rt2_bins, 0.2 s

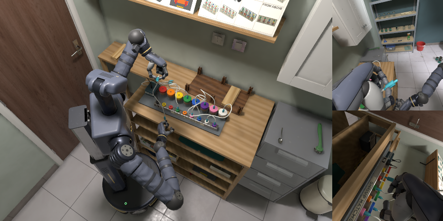R 376 31 970, 84 43 -32, -46 89 -1, 10, tips 18 29 106, 18 65 108, 6 43 74, -10 40 66, -22 39 59. L 317 35 1416, -15 -40 -91, -94 34 0, 2, tips 18 -34 106, 18 -57 108, 7 -45 63, -11 -44 55, -22 -42 50. Base. Camera 194 -706 2204, 12 57 -81, 97 -24 -3

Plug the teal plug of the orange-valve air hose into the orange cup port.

0 100 148 130 133 103 137 228 128 128 128 128 128 128 128 128 128 128 128 128 128 128 128 128 128 128 128 128 128 255 128 128 128 128 128 128 128 128 128 128 128 128 128 128 128 128 128 128
